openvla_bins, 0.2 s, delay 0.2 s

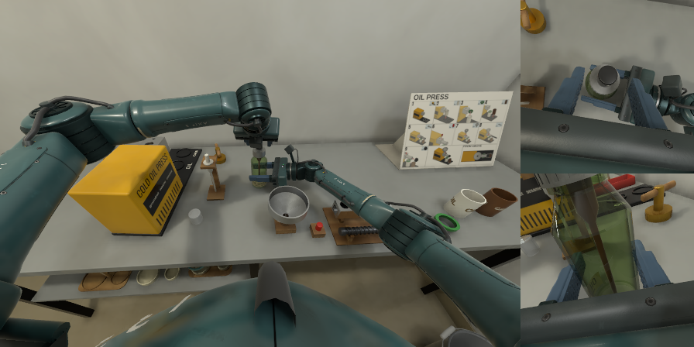R -21 -6 642, -97 1 24, 17 -66 73, 57. L -4 -97 537, 4 16 99, 100 6 -5, 54. Base. Head 3 43. Camera 491, 0 -74 -68

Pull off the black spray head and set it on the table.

128 128 128 128 128 128 109 128 128 128 128 128 128 125 128 128 128 128 128
